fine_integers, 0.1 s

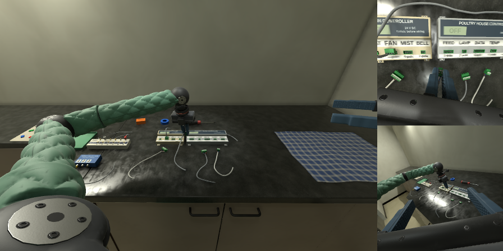R 629 -21 382, 5 98 -18, 100 -6 -2, 110. L 673 497 95, 15 -4 -99, 41 -91 10, 9. Camera 133 59 540, 68 53 -50, 61 -79 0
62946,-2068,38194,-13919,-12891,-11399,11000,67307,49740,9492,29943,6500,2111,902

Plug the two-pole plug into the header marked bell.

62939,-2073,38199,-13902,-12891,-11415,11000,67689,50976,9526,29623,7097,-337,25
